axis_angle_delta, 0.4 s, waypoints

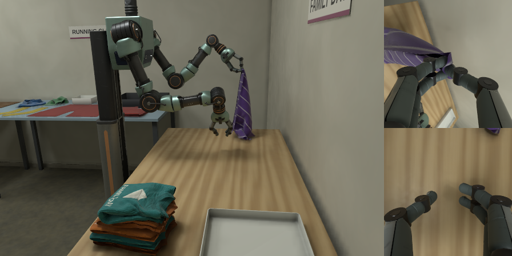R 507 -120 103, 10 44 -89, 100 -4 9, 34, tips 0 -26 146, 12 25 147, -12 25 147. L 632 163 402, 70 -22 -68, 60 -33 73, 0, tips 0 3 141, 12 -7 144, -12 -7 144. Base. Camera 447 -1613 565, -6 96 -28, 100 5 -3

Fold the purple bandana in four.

right position: 1.1 2.5 0.1; rotation: 0.95 -0.17 -0.25 7.1; gripper: 3.4; thumb: 0.0 0.0 0.0; index: 0.0 0.0 0.0; middle: 0.0 0.0 0.0
left position: -0.2 -1.3 0.6; rotation: -0.71 0.21 -0.68 2.3; thumb: 0.0 -1.4 -0.8; index: 0.0 1.3 -0.6; middle: 0.0 1.3 -0.7
